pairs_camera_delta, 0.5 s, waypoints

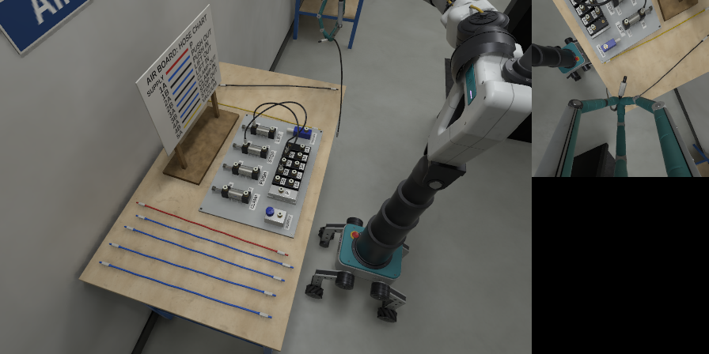R 233 -510 1098, 1 56 83, -23 -80 55, 0, tips 0 -9 200, 4 2 200, -2 3 200. Base. Camera 1841, -1 -56 -83

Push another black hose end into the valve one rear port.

position x=-71 y=+7 z=+48 rotation rx=+0.2 ry=-1.1 rz=-1.2 grip=+49 thumb thumb_x=+0 thumb_y=+30 thumb_z=-13 index index_x=-36 index_y=-20 index_z=-21 middle middle_x=+34 middle_y=-21 middle_z=-22 | base forward=+0 left=+0 turn_left=+0.0
